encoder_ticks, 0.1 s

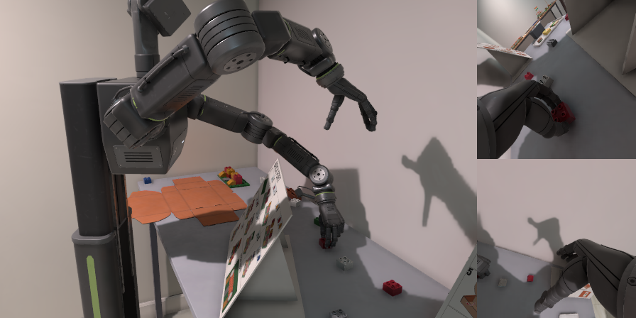R joints 129 34 -114 102 -93 67 -112, 557 -111 409, 0 0 -100, 100 0 0, 81, tips 13 -10 103, 18 89 104, 3 90 105, -11 90 102, -24 88 86. L joints 69 23 -101 63 114 -37 -57, 560 48 19, 0 0 -100, -21 98 0, 28, tips 13 -17 104, 20 -58 105, 5 -58 105, -8 -34 55, -18 -33 49. Torso joints 759. Base. Camera 325 -977 570, -3 96 -27, 100 3 0
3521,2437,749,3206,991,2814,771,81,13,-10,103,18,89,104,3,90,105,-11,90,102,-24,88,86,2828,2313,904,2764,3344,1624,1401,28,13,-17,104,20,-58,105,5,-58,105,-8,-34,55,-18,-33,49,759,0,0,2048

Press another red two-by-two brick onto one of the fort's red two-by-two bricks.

3521,2437,749,3207,991,2814,771,81,13,-10,103,18,89,104,3,90,105,-11,90,102,-24,88,86,2863,2332,887,2809,3340,1624,1439,12,13,-33,101,19,-51,104,5,-52,103,-8,-34,52,-17,-33,48,759,0,0,2048
